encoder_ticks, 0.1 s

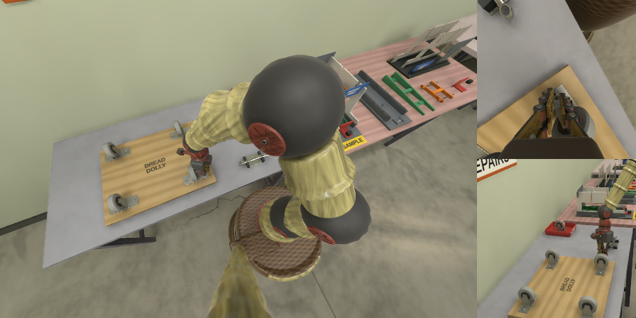R joints -36 -5 35 116 7 30 146, 351 255 56, 1 8 -100, -89 45 3, 12. Torso joints 239. Camera 31 176 800, 41 -13 -90, -29 -96 0
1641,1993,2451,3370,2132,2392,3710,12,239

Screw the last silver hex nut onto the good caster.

1645,1993,2446,3369,2141,2402,3733,0,239
